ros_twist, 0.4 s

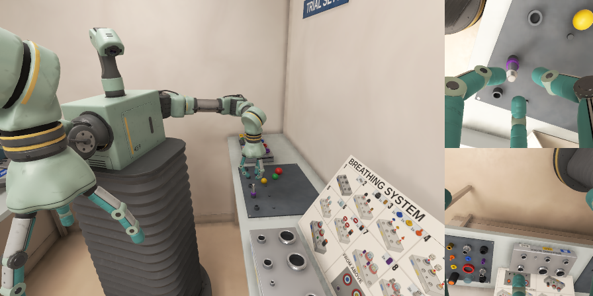R 330 -464 336, 0 0 -100, 0 100 0, 142, tips 0 -82 147, 71 41 147, -71 41 147. L 456 198 104, 0 0 -100, 26 97 0, 33, tips 0 24 147, 21 -12 146, -21 -12 147. Base. Camera 617 -632 583, -31 87 -39, 95 31 -5

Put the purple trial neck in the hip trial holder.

right_twist: {linear: {x: -0.001, y: 0.001, z: 0.001}, angular: {x: 0.00, y: 0.00, z: 0.00}}
right_gripper: {position: 0.142}
right_thumb: {thumb_x: 0.000, thumb_y: 0.000, thumb_z: 0.000}
right_index: {index_x: 0.000, index_y: 0.000, index_z: 0.000}
right_middle: {middle_x: 0.000, middle_y: 0.000, middle_z: 0.000}
left_twist: {linear: {x: 0.003, y: -0.013, z: -0.008}, angular: {x: 0.00, y: 0.01, z: -0.01}}
left_gripper: {position: 0.033}
left_thumb: {thumb_x: 0.000, thumb_y: 0.000, thumb_z: 0.000}
left_index: {index_x: 0.000, index_y: 0.000, index_z: 0.000}
left_middle: {middle_x: 0.000, middle_y: 0.000, middle_z: 0.000}
cmd_vel: {linear: {x: 0.000, y: 0.000}, angular: {z: 0.000}}
